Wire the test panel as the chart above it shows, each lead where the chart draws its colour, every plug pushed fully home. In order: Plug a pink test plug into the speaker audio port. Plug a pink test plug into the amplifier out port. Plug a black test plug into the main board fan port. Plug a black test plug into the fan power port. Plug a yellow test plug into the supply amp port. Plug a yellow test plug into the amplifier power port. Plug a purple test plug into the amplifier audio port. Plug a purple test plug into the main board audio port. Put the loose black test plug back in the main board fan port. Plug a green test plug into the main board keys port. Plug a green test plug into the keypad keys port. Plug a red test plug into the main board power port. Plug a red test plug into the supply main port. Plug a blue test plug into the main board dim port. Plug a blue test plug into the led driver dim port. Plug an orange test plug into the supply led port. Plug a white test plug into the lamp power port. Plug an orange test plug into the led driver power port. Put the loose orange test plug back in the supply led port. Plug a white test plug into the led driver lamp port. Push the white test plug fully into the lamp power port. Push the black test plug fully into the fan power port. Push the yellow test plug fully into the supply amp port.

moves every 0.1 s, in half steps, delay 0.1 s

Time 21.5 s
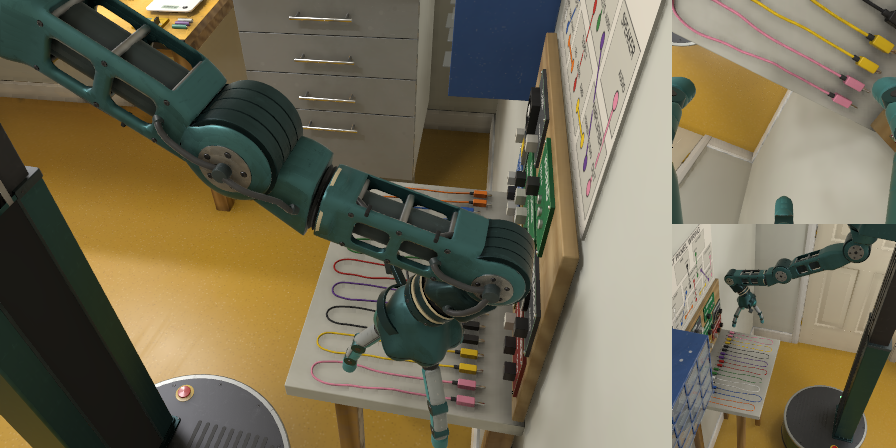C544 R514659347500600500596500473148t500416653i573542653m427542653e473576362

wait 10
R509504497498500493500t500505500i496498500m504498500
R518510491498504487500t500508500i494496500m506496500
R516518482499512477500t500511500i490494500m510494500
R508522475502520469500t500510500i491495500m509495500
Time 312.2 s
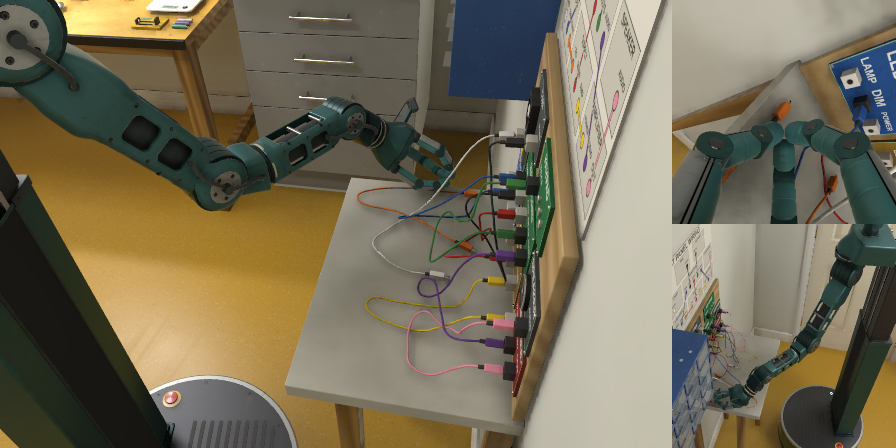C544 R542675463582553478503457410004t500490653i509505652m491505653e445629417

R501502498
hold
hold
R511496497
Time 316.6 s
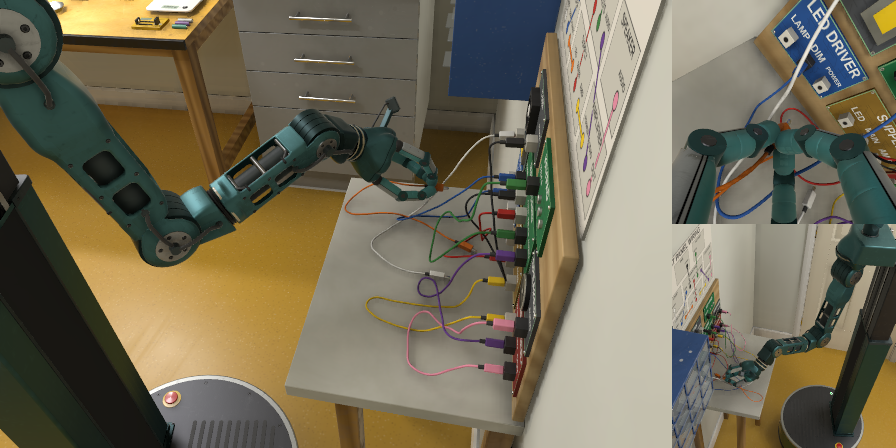C544 R535662439585553490505473404002t500487652i501501646m489506652e429639398

R574516469t500506497i503502502m508495496
R573514475
R565508479t500507497i500500501m510494495
R547504485t500509496i498499499m511493494
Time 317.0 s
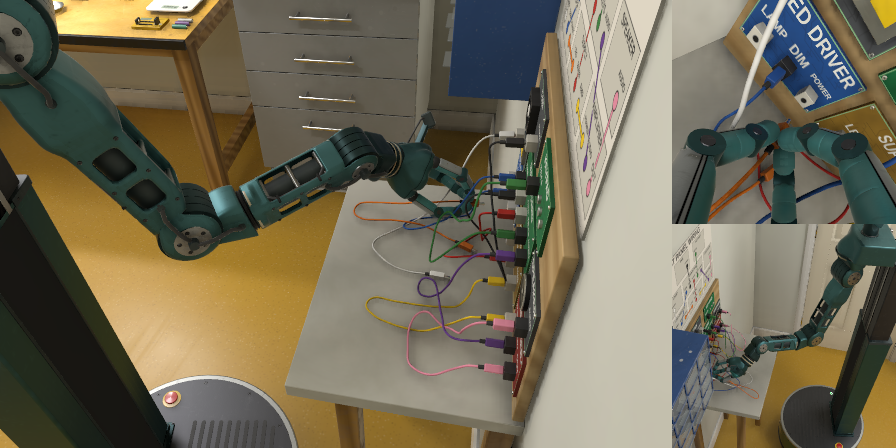C544 R548665435585552490505473404004t500487652i504502648m489507652e439636399

R529500492t500508497i499499500m510494495
R512500496t500506498i502501501m507496497
hold
Ri501501501m508495496
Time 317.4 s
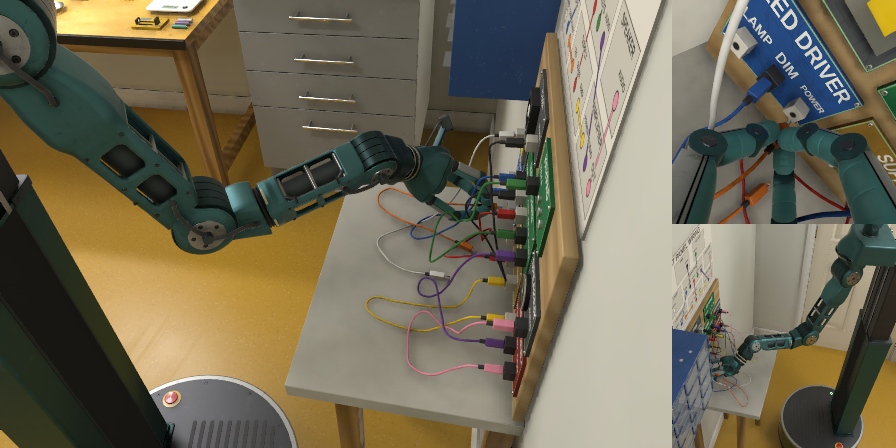C544 R552665434585552490505473404005t500487653i504502648m488507652e442634400

Rt500507497
R502500501
R506500499499498497500
R508500498500496496500
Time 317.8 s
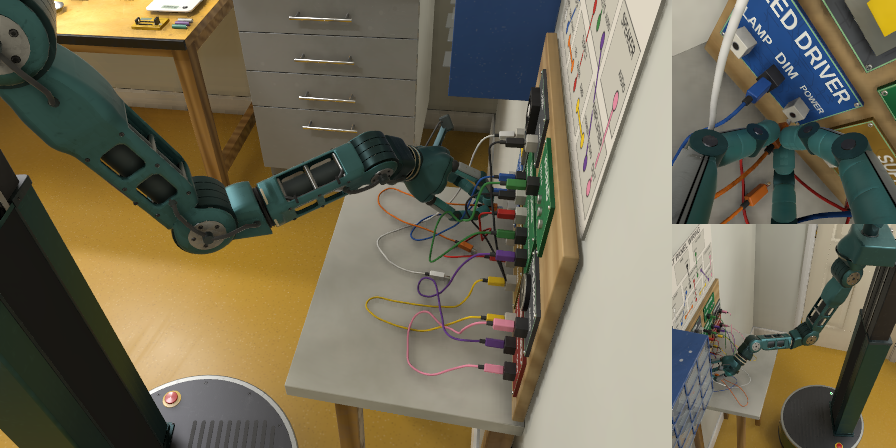C544 R553665434585551490505473404005t500487653i504503649m488507652e443634400

R509502496499496497500
R508500498
R508498498
R507500497
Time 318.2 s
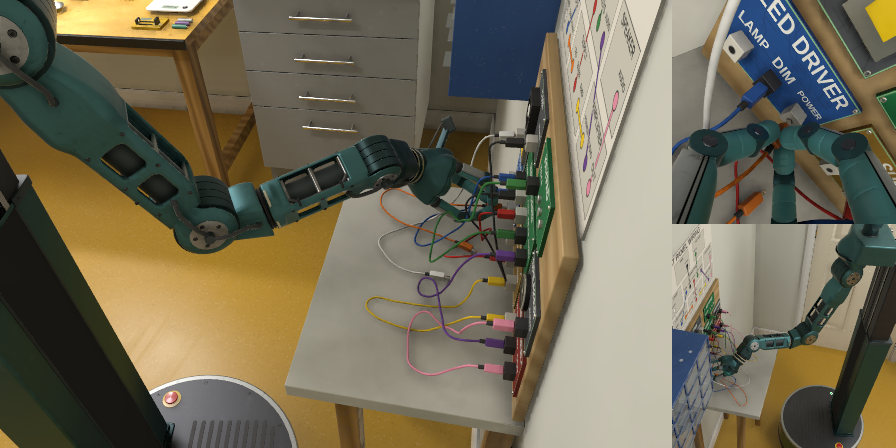C544 R554665433586550492507473404005t500487653i504503649m488507652e444634400

Rt500507497i499499499m509495495
Rt500509496i497498498m511494494
Rt500510495i495497497m513493493
Rt500511494i495497496m514492492
R504500500t500514493i493496495m517490490
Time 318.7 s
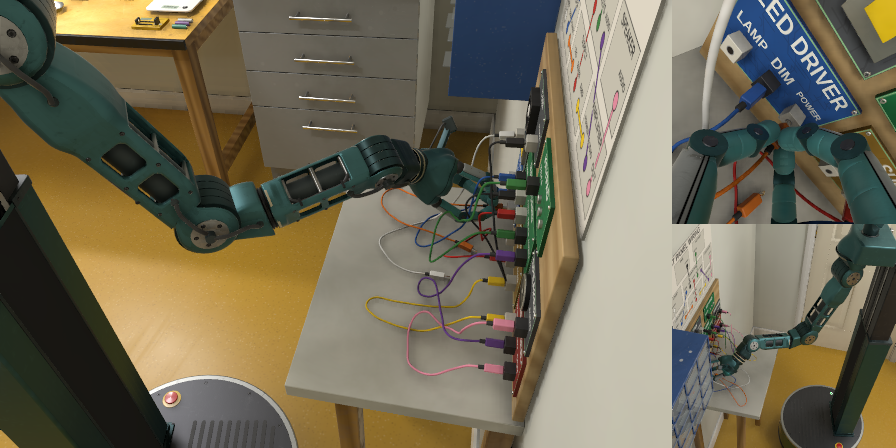C544 R555665433586551492507473404003t500487652i502501648m489507652e444634400

R508500498t500514493i493496495m518489489
R511500497
R515500495
R518500495
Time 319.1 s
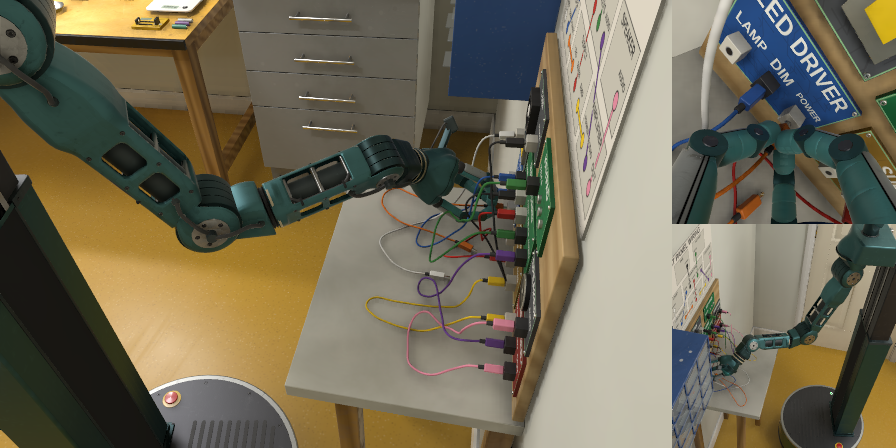C544 R555665433586551492507473404001t500488652i501500646m489506652e445633400

R519500496
R522500495
hold
hold
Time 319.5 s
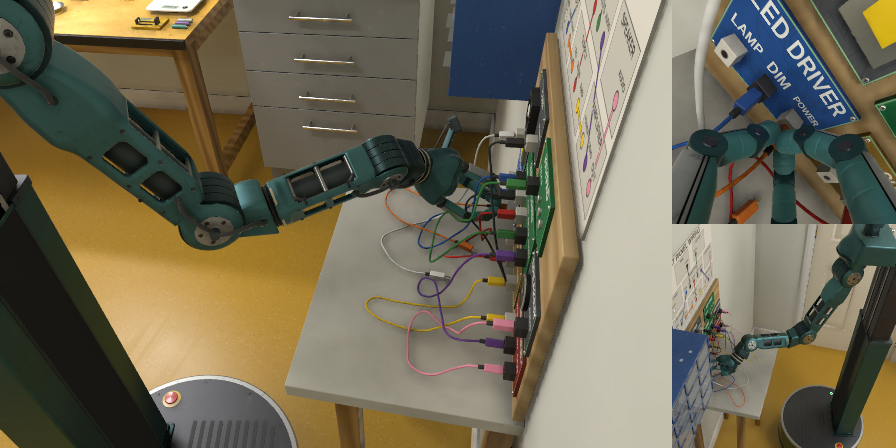C544 R557665433586551492507473404001t500488652i500500646m489506652e446633400

hold
R511500497
R508500498
R506500499t500510495i498499499m513492492
R500500500t500503498i507504503m505497497
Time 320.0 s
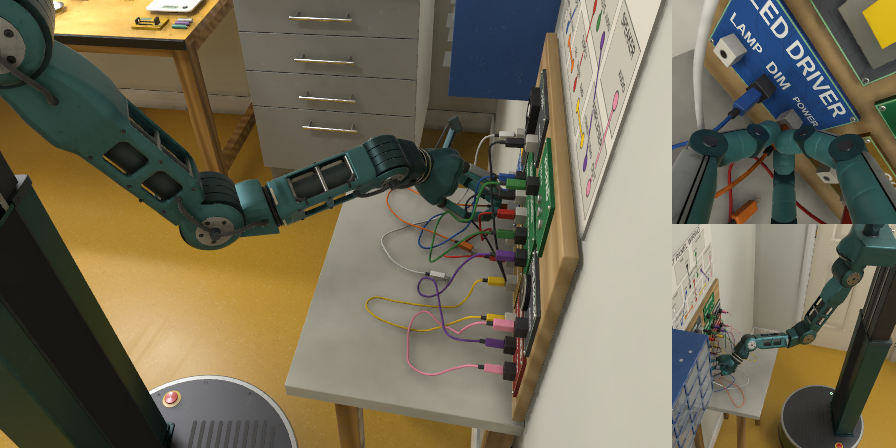C544 R557665433586551492507473404001t500488652i501500646m489506652e446633400

R493494500t500494500i515509506m495503500
R483488501t500497500i513507506m498501500
R466478505t500494500i511507504m494503500
R451470507
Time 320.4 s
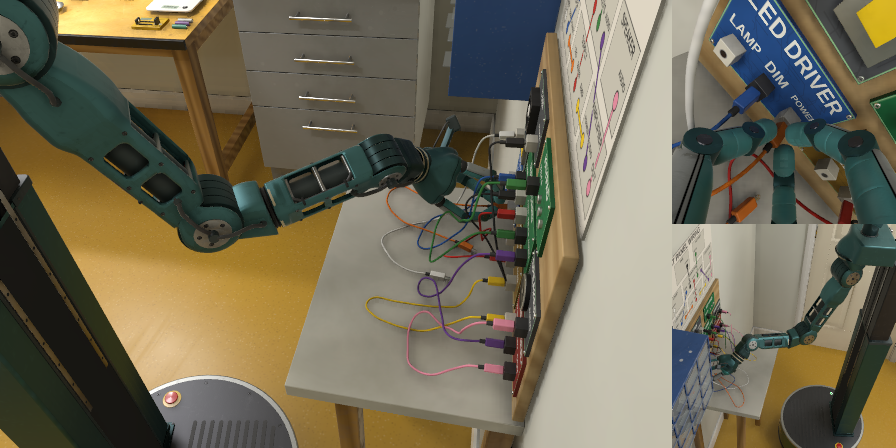C544 R554663433586551491507473404015t500484652i513507652m486508652e442634399

R438466508t500497500m497502500
R429466507499504502500
R424472504495512504500
R420478499490522505500
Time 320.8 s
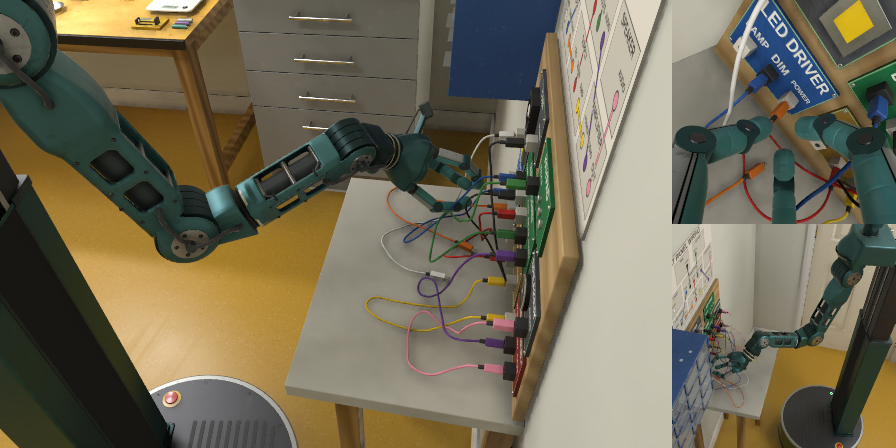C544 R541656434585551490505472404023t500480652i517510653m483510652e432638398

R421488495484534507500
R428494490480542509500
R447498490484538507500
R465500492490528505500
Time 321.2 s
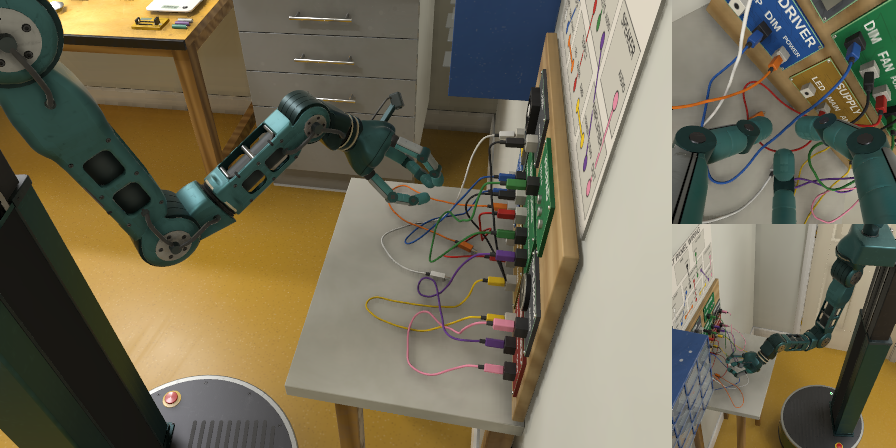C544 R523654432576552461482460410023t500480652i517510653m483510652e427639401

R483500494
hold
R500500500500502500500
hold
